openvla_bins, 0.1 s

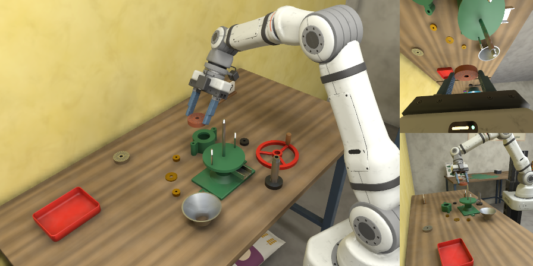R -5 -48 1136, -35 92 16, 74 38 -56, 55. Base. Camera 1709, -3 -80 -60

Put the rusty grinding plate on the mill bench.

110 140 136 128 128 128 106 128 128 128
